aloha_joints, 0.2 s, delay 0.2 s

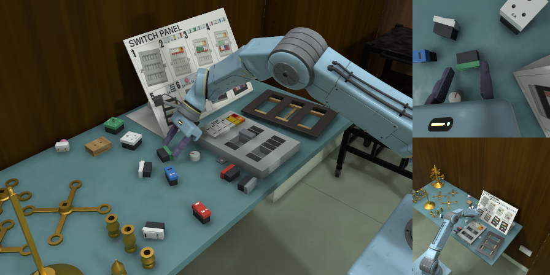R joints -16 61 -22 70 56 70 50, 738 180 851, 20 64 -74, 95 -31 -2, 53. Torso joints 484. Camera 52 750 1475, 57 -60 -57, -73 -69 0
[-0.282, 1.067, -0.387, 1.226, 0.976, 1.219, 0.864, 0.73, 0.484]

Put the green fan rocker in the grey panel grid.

[-0.287, 1.091, -0.380, 1.211, 0.993, 1.202, 0.866, 0.66, 0.484]
